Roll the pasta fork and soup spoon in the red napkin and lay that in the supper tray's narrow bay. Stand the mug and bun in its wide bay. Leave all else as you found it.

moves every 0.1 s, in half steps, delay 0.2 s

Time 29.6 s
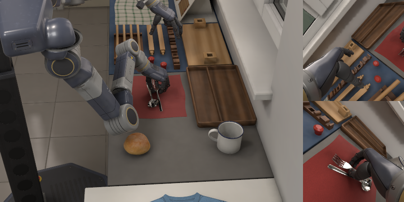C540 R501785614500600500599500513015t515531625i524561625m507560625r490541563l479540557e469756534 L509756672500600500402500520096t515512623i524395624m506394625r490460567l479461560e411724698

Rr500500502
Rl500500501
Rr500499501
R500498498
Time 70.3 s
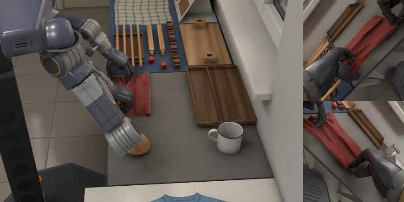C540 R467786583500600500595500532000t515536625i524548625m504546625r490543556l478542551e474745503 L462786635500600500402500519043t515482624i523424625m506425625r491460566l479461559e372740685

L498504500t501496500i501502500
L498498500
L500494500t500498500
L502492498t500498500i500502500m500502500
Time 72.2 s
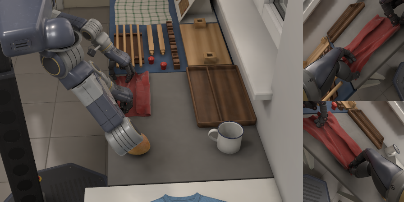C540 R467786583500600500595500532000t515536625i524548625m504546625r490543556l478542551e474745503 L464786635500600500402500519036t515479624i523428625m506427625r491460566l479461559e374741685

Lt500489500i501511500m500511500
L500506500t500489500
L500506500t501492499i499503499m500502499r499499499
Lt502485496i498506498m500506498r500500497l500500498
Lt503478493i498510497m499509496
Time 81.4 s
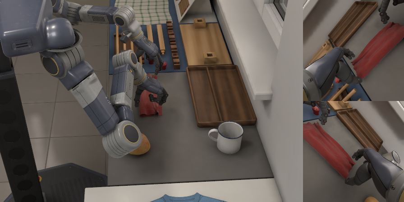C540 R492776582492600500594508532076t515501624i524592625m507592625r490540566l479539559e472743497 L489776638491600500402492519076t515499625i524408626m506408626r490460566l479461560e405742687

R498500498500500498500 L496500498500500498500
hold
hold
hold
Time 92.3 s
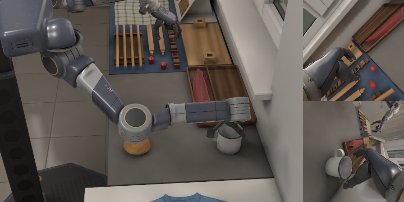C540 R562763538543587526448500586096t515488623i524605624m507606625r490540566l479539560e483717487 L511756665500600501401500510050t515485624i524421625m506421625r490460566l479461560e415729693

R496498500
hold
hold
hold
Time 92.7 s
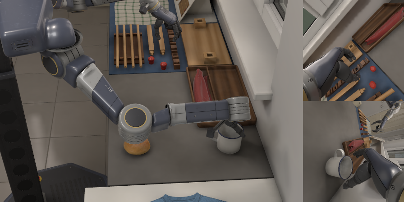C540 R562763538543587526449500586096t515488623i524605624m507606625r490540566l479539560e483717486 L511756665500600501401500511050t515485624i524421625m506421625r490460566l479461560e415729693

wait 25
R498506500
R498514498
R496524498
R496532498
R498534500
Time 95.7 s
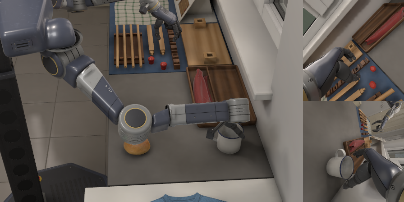C540 R562765537543587526449500586096t515488623i524605624m507606625r490540566l479539560e483718487 L511756665500600501401500510050t515485624i524421625m506421625r490460566l479461560e415729693

R498532500
R498524500
R498516500
hold
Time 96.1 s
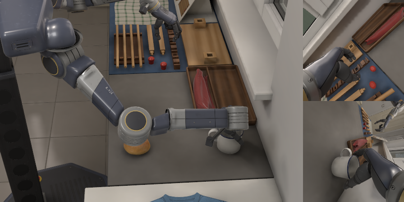C540 R562772537543587526449500586096t515488623i524605624m507606625r490540566l479539560e482721488 L511756665500600501401500510050t515485624i524421625m506421625r490460566l479461560e415729693

hold
R496498500t500509501i500493501m500495500
Rt500516501i500483501m500487500
Rt500515501m500487500
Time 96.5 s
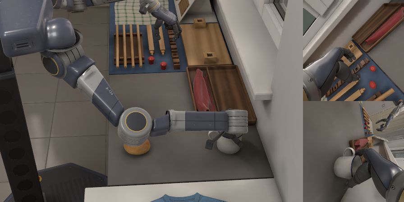C540 R562775537543587526449500586096t515488623i524605624m507606625r490540566l479539560e482722489 L511756665500600501401500510050t515485624i524421625m506421625r490460566l479461560e415729693

Rt500513500i500487500m500487500
Rt500503500i500498500m500497500
Rt500510501i499495501r500500499l500500499
Rt500518500i499491501m500495500r500500497l500500497
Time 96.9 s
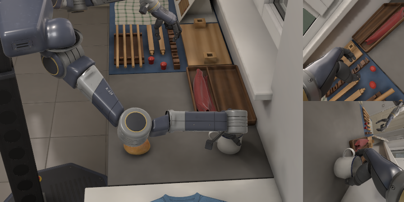C540 R562775537543587526449500586077t515501624i524592625m506593625r490540566l479539560e482722489 L511756665500600501401500510050t515485624i524421625m506421625r490460566l479461560e415729693

Rt501524500i499488501m500492500l501500497
R498496502m500491500r500500497
R498490502i499486500m500490500r500500497l501501497
R498480500
R498462500r500500497e503480492
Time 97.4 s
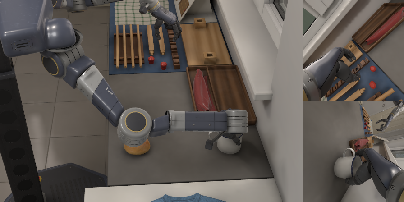C540 R562775537543587526449500586075t515504624i524592625m506594625r490540563l479539557e482722489 L511756665500600501401500510050t515485624i524421625m506421625r490460566l479461560e415729693

R498450500r500500497l500500498e503476490
R496452500e505480493
R498464502i498487500r500501497l500500498e504486497
R498480502e504492500
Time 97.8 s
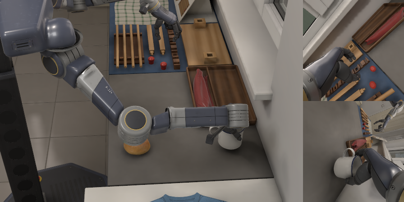C540 R562768537543587526449500586074t515503625i525592625m507593625r490540560l479540554e482719487 L511756665500600501401500510050t515485624i524421625m506421625r490460566l479461560e415729693

Re502496502
Rt502522499r499501499l500501499
R498498500
R498496502
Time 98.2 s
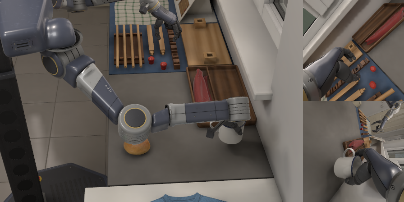C540 R562763537543587526449500586074t515503625i524592625m506593625r490541557l479540552e483717486 L511756665500600501401500511050t515485624i524421625m506421625r490460566l479461560e415729693

R498496518500506498500r500502499l500501499
R497496538500514498500
R496496566500522500500
R495496590500532500500e500510504
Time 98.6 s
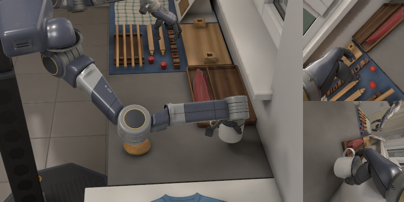C540 R562763541544586523453500588074t516503625i524592625m506593625r490543556l478541551e482718486 L511756665500600501401500510050t515485624i524421625m506421625r490460566l479461560e415729693

R495496606500538500500e507504509
R495494610500540500500e516496516
R495494612500540498500e529484526
R497494612500540498500e540474537
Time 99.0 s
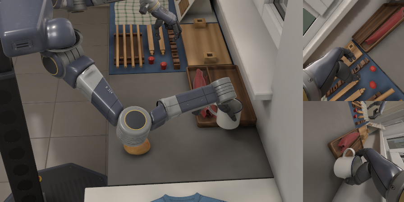C540 R562763559548587512474500597074t516503625i524592625m506593625r490543556l478542551e482720487 L511756665500600501401500510050t515485624i524421625m506421625r490460566l479461560e415729693

R496494614500540498500t500522499e548470552
R498494615500540498500e552470569
R498494615500540498500e552472585
R499494613502540498500e546484600
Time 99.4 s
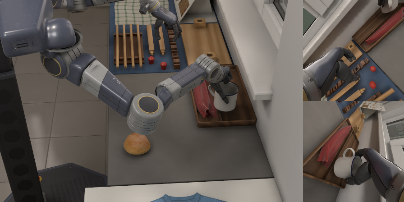C540 R561762583550587497504501600074t516503625i524592625m506593625r490543556l478542551e490715494 L511756665500600501401500510050t515485624i524421625m506421625r490460566l479461560e415729693

R503496609502538498500e539494613
R508500604500534498500
R516508586498526498500
R524518567500518498500 L498498498
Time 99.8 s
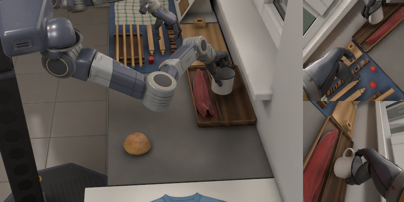C540 R562762610546587483535500594074t515503625i524592625m506593625r490543556l478542551e501711522 L511756665500600501401500510050t515485624i524421625m506421625r490460566l479461560e415729693

R527528544
R523534523
R515532508
R508526501
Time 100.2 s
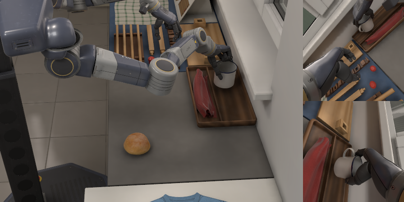C540 R567768621545587479542499591074t515503625i524592625m506593625r490543556l478542551e501713537 L511756665500600501401500510050t515485624i524421625m506421625r490460566l479461560e415729693

R502516496
R500510496t500517500i499490501m500493500
R498504498t500506500i500497500m500498500
Rt500499500i500501500m500501500
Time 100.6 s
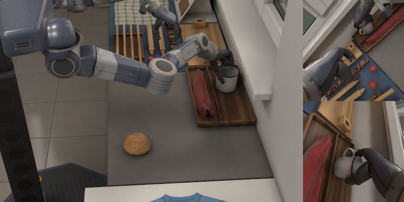C540 R569773621545587479542499591074t515503625i524592625m506593625r490543556l478542551e501715539 L511756665500600501401500510050t515485624i524421625m506421625r490460566l479461560e415729693

Rt500498500i500502500m500502500
Rt500497500i500503500m500503500
Rt500496500i500504500m500504500
Rt500489499i499508500m500511500r500498503l500499504
Rt500489499i499508500r500496505l500499503
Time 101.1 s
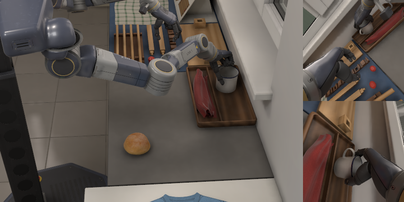C540 R568773621546587479542499591082t515499624i524596625m506597626r490543556l478542551e500715539 L511756665500600500401500510050t515485624i524421625m506421625r490460566l479461560e415729693

Rr500499505l501498506
Rt500497499i500504499r500499503l500500503
Rr500500502l500500503
Rr500500502l500500502
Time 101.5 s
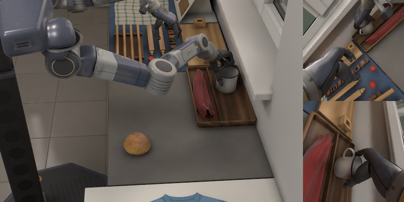C540 R569773621546587479542499591096t515488623i524604625m506606626r490541561l478540556e500715539 L511756665500600500401500510050t515485624i524421625m506421625r490460566l479461560e415729693

Rr500500502
Rr500500502
Rr500500502l501500501
Rr500500502
Rr500500502
Rl500499501
hold
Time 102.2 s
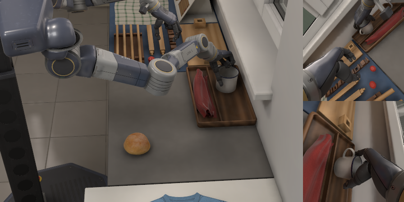C540 R569773621546587479542499591096t515488623i524606624m506606626r490540565l479540559e500715539 L511756665500600501401500510050t515485624i524421625m506421625r490460566l479461560e415729693

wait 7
R496496498
hold
hold
hold
R494490499
R488480503e506486503
R479466506
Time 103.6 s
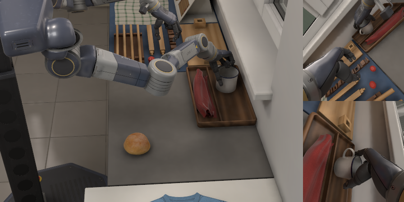C540 R568773621546587479542499591096t515488623i524606624m506606626r490540566l478539560e500715539 L511756665500600501401500510050t515485624i524421625m506421625r490460566l479461560e415729693

R469456506
R453458502
R440466493500498500500
R429482473500492500500e500498450
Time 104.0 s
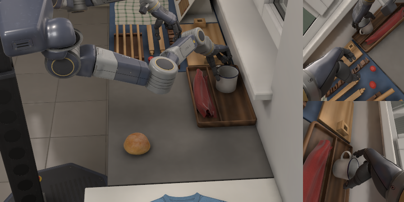C540 R564767623546587480542499591096t515488623i524606624m506606626r490540566l478539560e502712537 L511756665500600500401500510050t515485624i524421625m506421625r490460566l479461560e415729693

R423494453498486502500e496502431
R425502433498480502500e487508408
R429506421500474500500e478508397
R432508415500472500500
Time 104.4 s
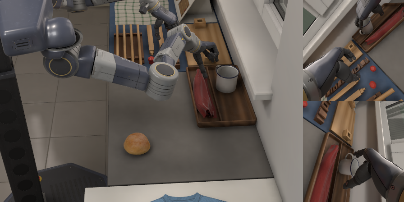C540 R550762618547586482537500593096t515488623i524606624m506607626r490540566l478539560e501712526 L511756665500600500401500511050t515485624i524421625m506421625r490460566l479461560e415729693

R432510415500472502500
R432508415500472502500
R434508416500472502500e447480401
R434508416498472502500e445464407
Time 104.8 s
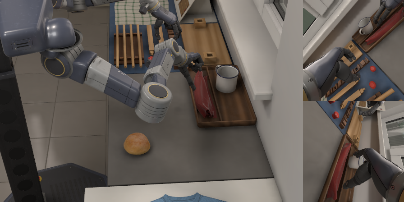C540 R533764598550586493515499599096t515488623i524606624m506607626r490540566l478539560e492713496 L511756665500600500401500511050t515485624i524421625m506421625r490460566l479461560e415729693

R434508416498474502500e440454412
R434508416500474500500e437438422
R435508418500472500500e438416430
R442508427500474502500
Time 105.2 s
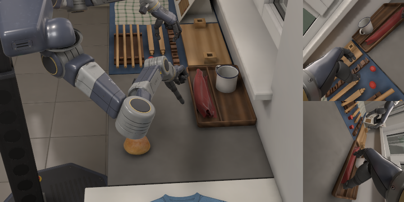C540 R520765583550586501497500600096t515488623i524606624m506607626r490540566l478539560e482707481 L511756665500600501401500510050t515485624i524421625m506421625r490460566l479461560e415729693

R451506438500480502500
R457506440500482500500e451446472
R455506436498482500500e417504454
R451504436500480500500e393546451
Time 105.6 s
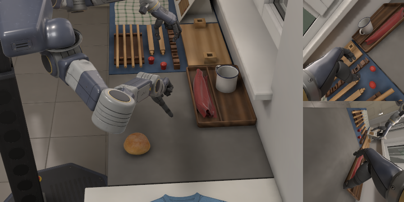C540 R506767566549586512477500597096t515488623i524606624m506607626r490540566l478539560e466687468 L511756665500600501401500510050t515485624i524421625m506421625r490460566l479461560e415729693

R446504433500476500500e378556457
R438506426500474500500e372548473
R437506422500472500500e379528486
R439506424500472500500e422464493
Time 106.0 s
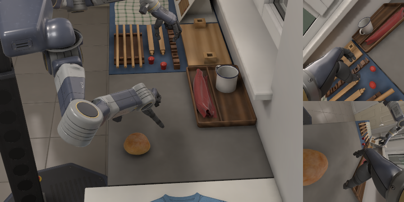C540 R497768553547586518464500593096t515488623i524606624m506607626r490540566l478539560e447694460 L511756665500600501401500511050t515485624i524421625m506421625r490460566l479461560e415729693

R449506436500478502500e472418499
R466504452498486502500e502418504
R481502472498492500500e507448505
Re508478503
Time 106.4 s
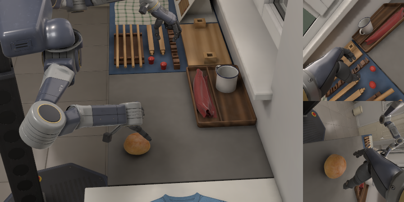C540 R484769538543586527448499585096t515488623i524606624m506607626r490540566l478539560e428689458 L511756665500600501401500510050t515485624i524421625m506421625r490460566l479461560e415729693

R496500498
R498500500
hold
hold
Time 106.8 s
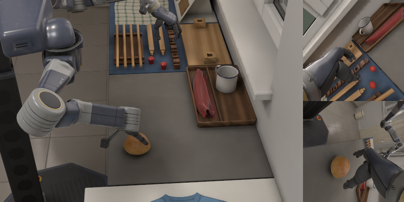C540 R481769535542586528445500583096t515488623i524606624m506607626r490540566l478539560e429682458 L511756665500600501401500510050t515485624i524421625m506421625r490460566l479461560e415729693

hold
R498500502
R498500504
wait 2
R498500500
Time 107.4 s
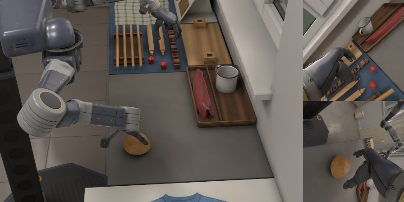C540 R481770535542587528445500583096t515488623i524606624m506607626r490540566l478539560e429683458 L511756665500600501401500510050t515485624i524421625m506421625r490460566l479461560e415729693

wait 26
R500508500
R500520502
R500534502500498500500
R500546502e522534499
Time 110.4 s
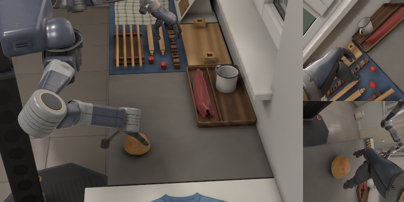C540 R482771535542586528445500583096t515488623i524606624m506607626r490540566l478539560e429683458 L511756665500600501401500510050t515485624i524421625m506421625r490460566l479461560e415729693

R500548500e520530498
R500544500e514530500 Le502500500
R498530500e510522501
R498516500
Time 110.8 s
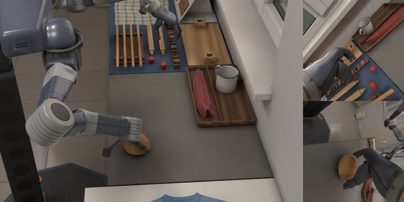C540 R482782535541586528444500583096t515488623i524606624m506607626r490540566l478539560e434692458 L511756665500600501401500510050t515485624i524421625m506421625r490460566l479461560e415729693

R498506500
hold
hold
Rt500510502i500496502m500496500
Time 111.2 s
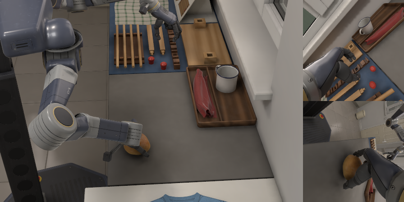C540 R482784535541587528444500583096t515488623i524606624m506607626r490540566l478539560e434693458 L511756665500600501401500510050t515485624i524421625m506421625r490460566l479461560e415729693

R498500500t500517502i500488502m500488500
Rt500516501i500488501
Rt500512500i500489500m500489500
Rt500499500i500501500m500498500
Rt500504501i500499501r500500499l501500499
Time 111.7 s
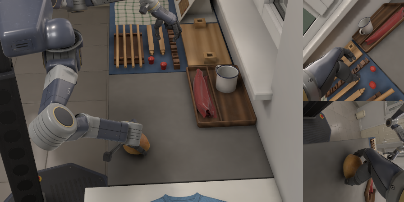C540 R482785535541587528444500583082t515500624i524597625m506597626r490540566l478539560e434694458 L511756665500600501401500510050t515485624i524421625m506421625r490460566l479461560e415729693

Rt500507501r500500497l501500497
Ri500497501m500499500
R498496500m500498500r500500497
R498490500t500505500m500497500r500500497l500500498
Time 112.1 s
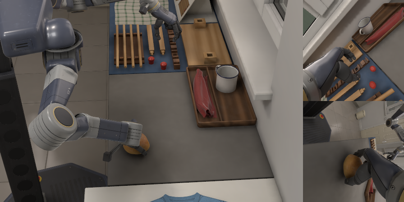C540 R482785535541587528444500583081t515501625i524598626m506596626r490540564l479539558e434694458 L511756665500600501401500510050t515485624i524421625m506421625r490460566l479461560e415729693

R498480500
R498460500t500504500r500501498l500501498
R500444500e490458501
R498448500e488460501
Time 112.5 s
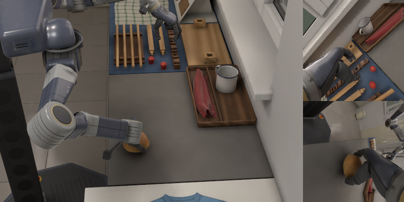C540 R482780535541587528444500583079t515502625i524597626m506596626r490540561l479539555e433690458 L511756665500600501401500510050t515485624i524421625m506421625r490460566l479461560e415729693

R498460502i499497500m500497500r500501498l500501499e494474503
R498478502e496486502
R498492500
Rt500505500
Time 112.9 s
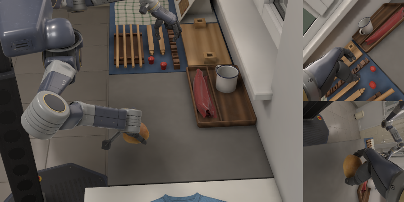C540 R482771535541587528444500583078t515502625i524596626m506595626r490542559l479540554e431684458 L511756665500600501401500510050t515485624i524421625m506421625r490460566l479461560e415729693

hold
R500500502
R513500510500504500500t500505500i500497500m500497500
R530498518500508500500
R555498533500514500500e560504503
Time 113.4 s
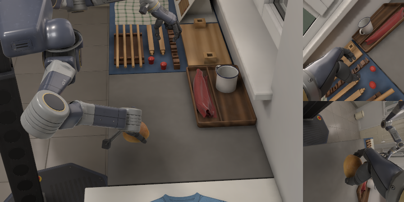C540 R483771536542587528445500583077t515503624i523596626m506595626r490542559l478541554e432684458 L511756665500600501401500510050t515485624i524421625m506421625r490460566l479461560e415729693

R575498545500518500500e589502513
R586498555500520500500t499506501i500496501m500496500e604500522
R590498557500522498500e601504530
R592496557500524498500e594506535
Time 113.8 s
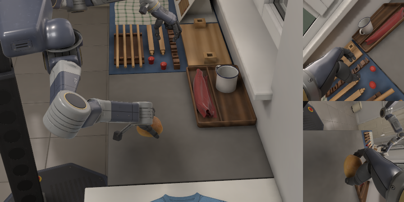C540 R496771543544587523454500589076t515503624i524595626m506594625r490542559l478541554e444685459 L511756665500600501401500510050t515485624i524421625m506421625r490460566l479461560e415729693

R592496557500524498500e595498546
R594496558500524498500e596486556
R594496558500524498500
R594496558500524498500
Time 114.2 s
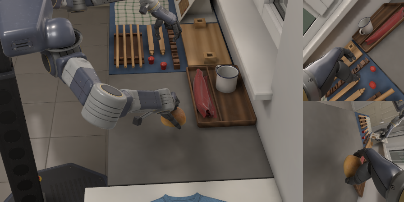C540 R520771557548587514472500596075t515504625i524594626m506593626r490542559l478541554e471684471 L511756665500600501401500510050t515485624i524421625m506421625r490460566l479461560e415729693

R594496558500522498500
R594496558500522500500
R592496555500524500500
R592496555500524498500
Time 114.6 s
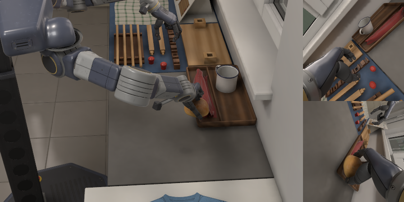C540 R541771570549587506489500599074t515504625i524594626m506593626r490542559l478541554e488680487 L511756665500600501401500510050t515485624i524421625m506421625r490460566l479461560e415729693

R592498555500522498500e546508584
R587504549500520498500e539524577
R578516538500516498500e532536568
R560530523500510498500t501505500i500498500e522548549
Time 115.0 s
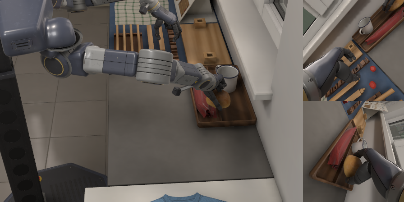C540 R559771581549587499504499600074t515504625i524594626m506593626r490542559l478541554e496680502 L511756665500600501401500510050t515485624i524421625m506421625r490460566l479461560e415729693

R539542509e515564528
R520542500498502500500e507556513
R508536499e503544510
R500524498500500498500
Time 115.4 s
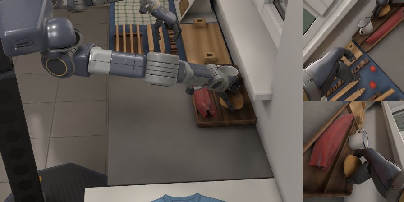C540 R571778585549587495510499599074t515505625i524594626m506593626r490542559l478541554e501689512 L511756665500600501401500510050t515485624i524421625m506421625r490460566l479461560e415729693

R498510498t500503500i500498500m500498500
R496504498t500501500i500499500m500499500
Rt500499500i500501500m500501500
Rt500498500i500503500m500503500
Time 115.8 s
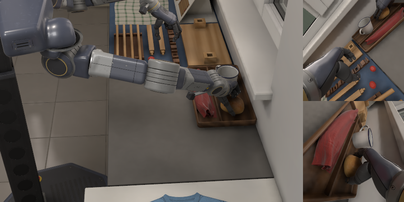C540 R571783585550586495510500599074t515505625i524594626m507593626r490542559l478541554e502695513 L511756665500600501401500510050t515485624i524421625m506421625r490460566l479461560e415729693

Rt500497500m500504500
Rt500496500i500505500m500505500
Rt500488499i500505500m500509500r500499503l500499502
Rt500489499r500499505l501498503
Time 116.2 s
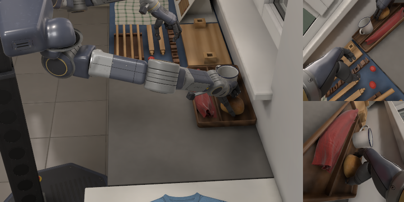C540 R571783585550586495510500599079t515502625i524597626m507596626r490542559l478541554e502695513 L511756665500600501401500510050t515485624i524421625m506421625r490460566l479461560e415729693

Rt500491499i500503499
Rr500499504l501499503
Rr500500502l500500502
Rr500500502
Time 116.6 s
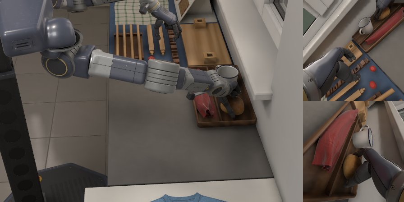C540 R571783585550586495510500599096t515490624i524601626m507604626r490541564l479539557e502695513 L511756665500600501401500510050t515485624i524421625m506421625r490460566l479461560e415729693

Ri500504499l500500501
Rl500500501
Rl500500501
hold
